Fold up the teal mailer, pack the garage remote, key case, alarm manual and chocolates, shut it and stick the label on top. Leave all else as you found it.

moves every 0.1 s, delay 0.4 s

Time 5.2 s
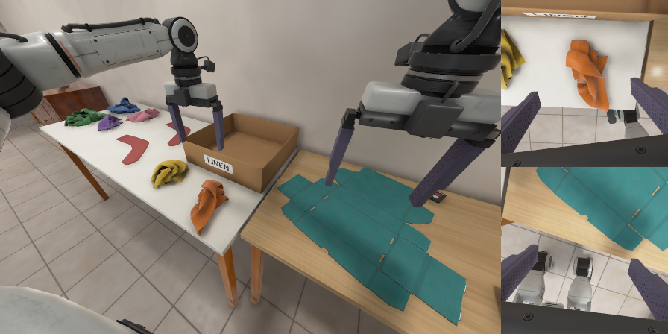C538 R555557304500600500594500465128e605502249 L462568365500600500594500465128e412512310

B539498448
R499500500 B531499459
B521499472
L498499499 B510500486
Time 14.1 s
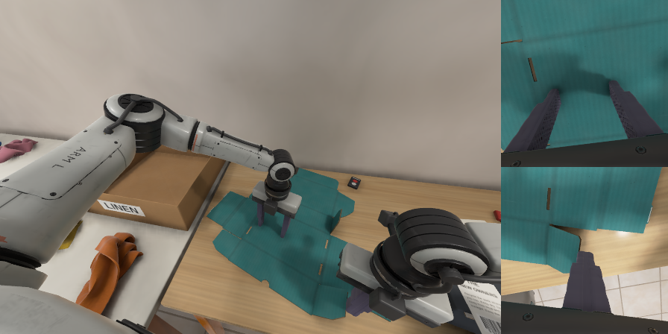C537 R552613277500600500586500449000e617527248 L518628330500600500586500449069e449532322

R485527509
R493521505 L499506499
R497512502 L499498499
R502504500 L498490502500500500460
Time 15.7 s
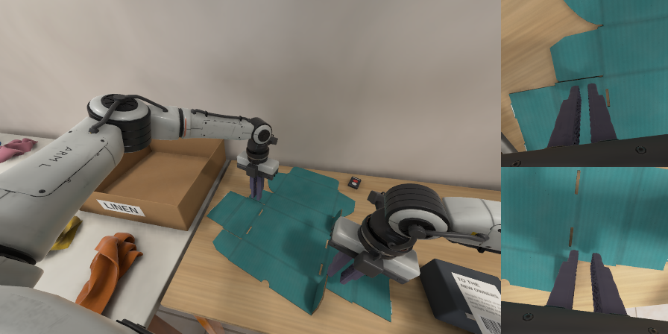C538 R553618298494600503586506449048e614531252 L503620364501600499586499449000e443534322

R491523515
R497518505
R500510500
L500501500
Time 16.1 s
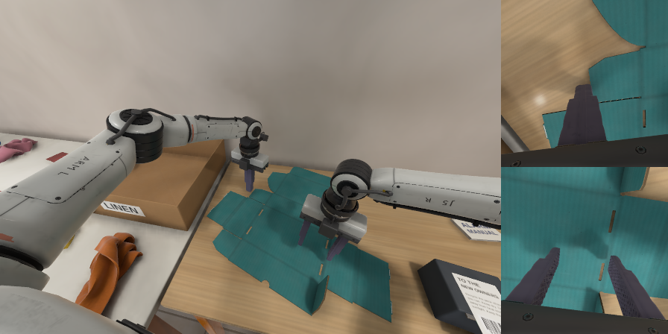C538 R544625313499600499586500449069e599536267 L499624372500600499586500449000e446538322

R501508499
hold
hold
hold
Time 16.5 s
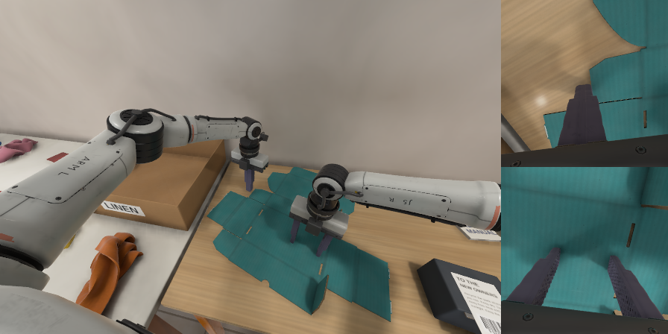C537 R543628315500600500586500449068e597538268 L499624372500600500586500449000e446538323

L501501501
hold
hold
L500501501
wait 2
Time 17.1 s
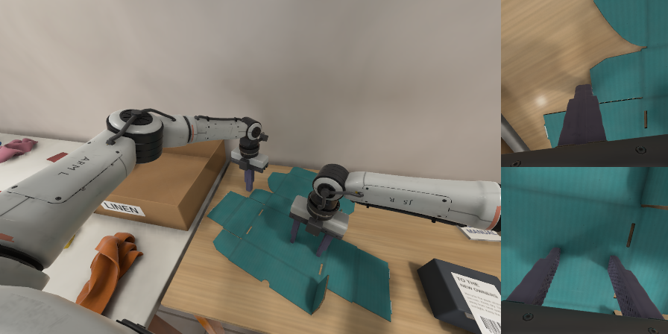C537 R543628315500600500586500449068e597538268 L499624372500600500586500449000e447538323

L499509503
L499515504
L502512501
L506504499
L505501499
L502500500
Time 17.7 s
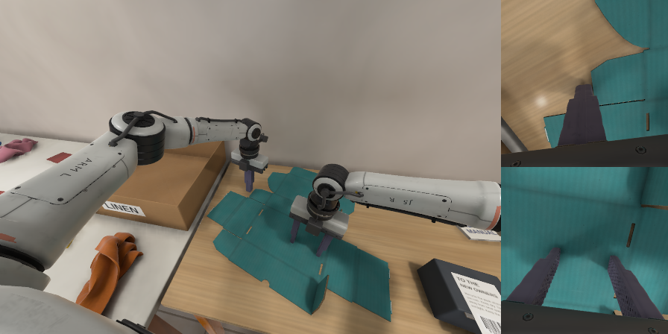C537 R543628315500600500586500449068e597538268 L499628373500600500586500449000e447541323

L503495499
L503489499
L506483498500501499500e499488500
L508479496e499486500
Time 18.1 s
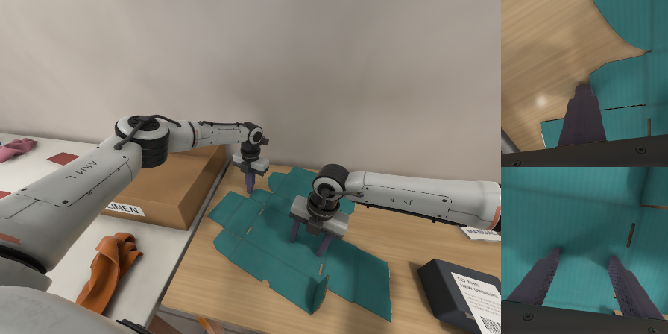C537 R543628315500600500586500449068e597538268 L500628373499600500586501449000e448541323

L513477493e503486500
L519477489499500499500e507486499
L529483483498500497500
L537492478496500494500
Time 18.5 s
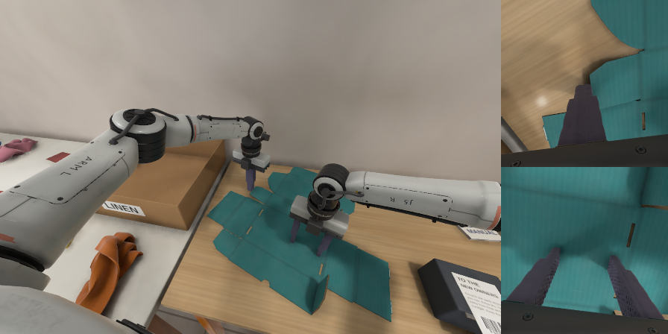C537 R543627315500600500586500449068e597537268 L501621372499600501586501449000e448536323

L544505474494501491500
L541514477494500491500
L534523480495500492500
L526530485497500494500e512518500
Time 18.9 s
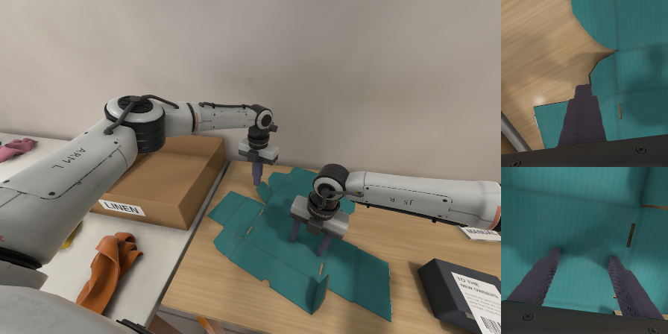C537 R543627315500600500586500449068e597538268 L514614365505600497586495449000e451533322

L515528492498500497500e511513499
L507521496
L503512499
L499505501
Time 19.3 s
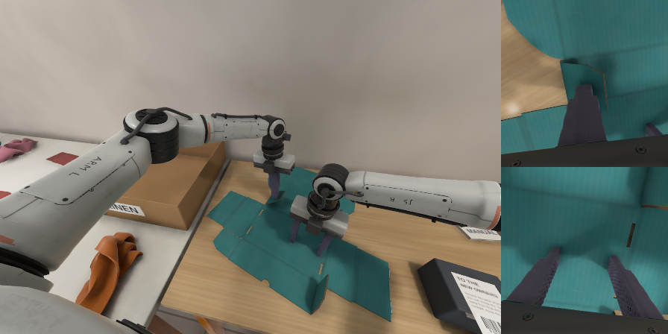C537 R543628315500600500586500449068e597538268 L526622357514599492585484450000e456540322

L485495510500500501500
L468483519501500503500
L457476522502500503500
L454478517502500503500
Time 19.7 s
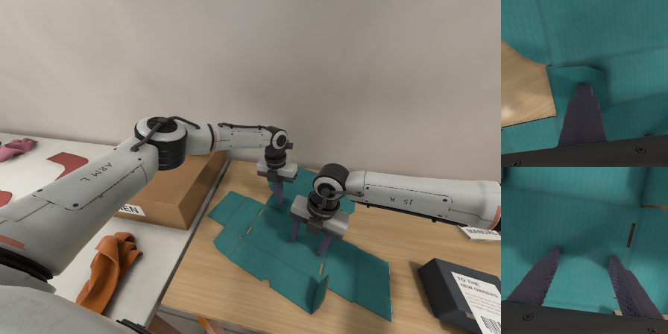C537 R543627315500600500586500449068e597538268 L528626356515598491585483450000e458541322

L451490506502500503500e459486501
L450502495501500503500e454486497
L453508482501500503500e454490495
L458509471501500503500
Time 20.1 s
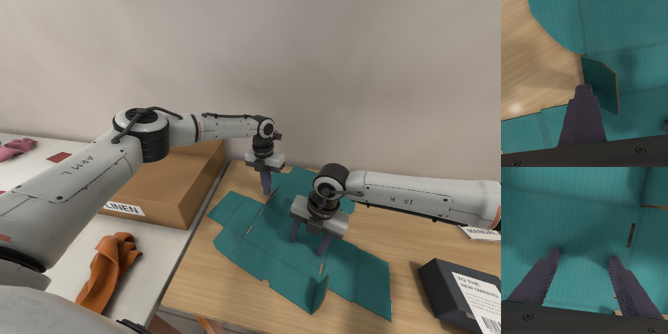C537 R543627315500600500586500449068e597537268 L512618364511599494585487449000e446536323

L464509463501500503500
L469508458501500503500
L472508455501500504500e468495488
L471509455501500504500e471495487
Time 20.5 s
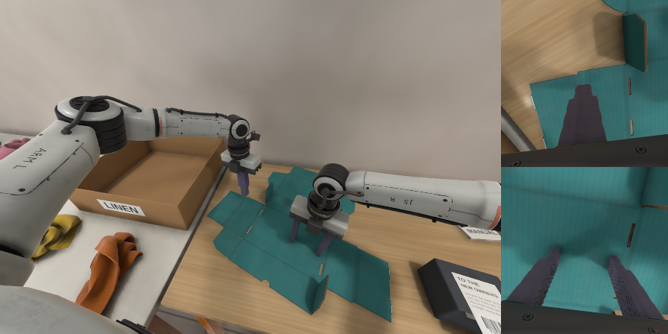C537 R543627315500600500586500449068e597537268 L491619356507600497586492449000e425532321

L471509455500501503500e472497486
L474508458500501503500
L484504474500500502500
hold
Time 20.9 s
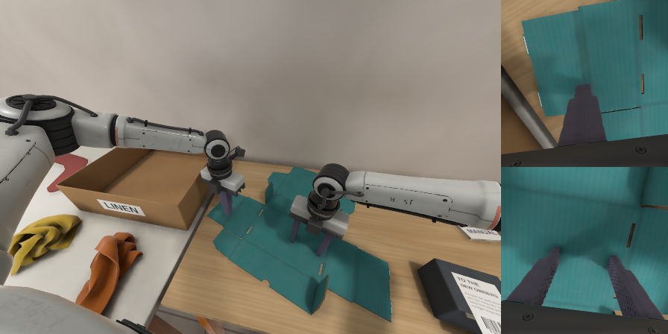C537 R543627315500600500586500449068e597537268 L476623335502600500586498449000e410530315

hold
hold
L500508501
L501513500
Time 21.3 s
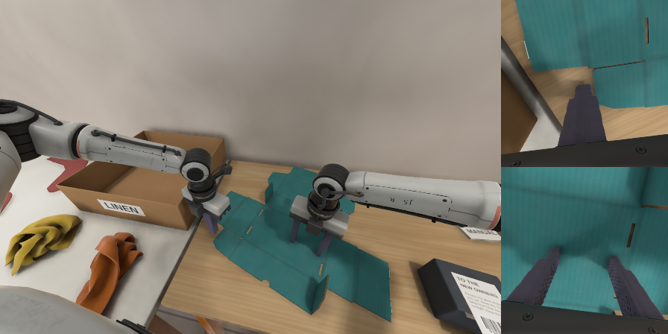C537 R543628315500600500586500449068e597538268 L471625326500600501586500449000e402530311

L503510499
L506504498
L505501498
L502500499
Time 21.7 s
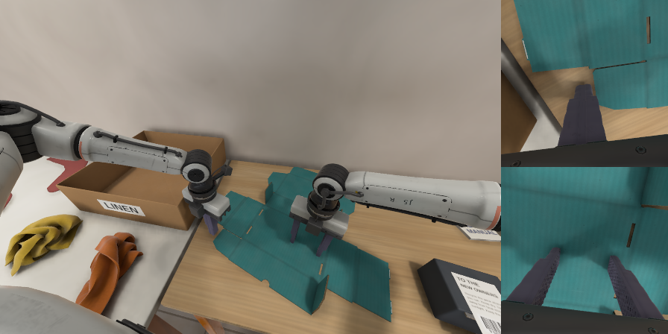C537 R543628315500600500586500449068e597538268 L471628326500600500586500449000e403531311

L502495499
L503488498
L505482497
L508479496
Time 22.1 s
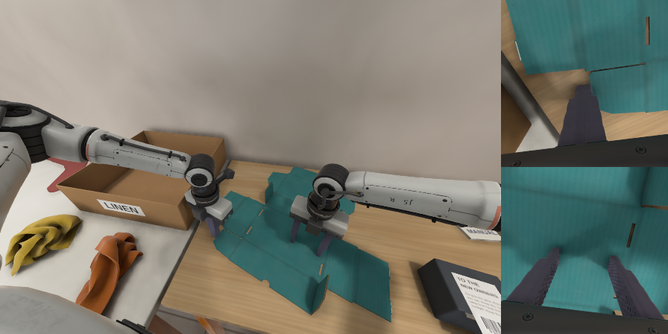C537 R543628315500600500586500449068e597538268 L472628325500600500586501449000e404531312

L513477493
L519477490e509487503
L528483484498500497500e515489506
L537492479496500494500e517495508
